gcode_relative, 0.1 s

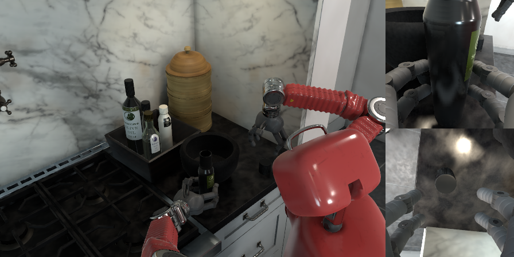R 112 -553 126, 1 -16 -99, 87 -49 9, 69, tips 18 -43 146, 18 42 147, -18 42 146, -18 -42 147. L 326 -364 84, -44 -87 -22, -89 45 0, 49, tips 19 33 146, 18 -32 146, -18 -32 146, -18 32 146. Camera 284 557 907, 7 -84 -54, -100 -6 -4

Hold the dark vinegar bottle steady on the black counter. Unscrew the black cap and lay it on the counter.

T1 G91 G1 X-0.6 Y2.1 Z13.6 A-2.9 B-0.1 C0.0 S70.0
T2 G91 G1 X5.3 Y7.5 Z1.8 A0.0 B0.0 C0.0 S71.6
T2 M100 (thumb) 0.0 2.5 0.0
T2 M100 (index) 0.0 -3.0 0.0
T2 M100 (middle) 0.0 -3.0 0.1
T2 M100 (ring) 0.0 2.9 0.0
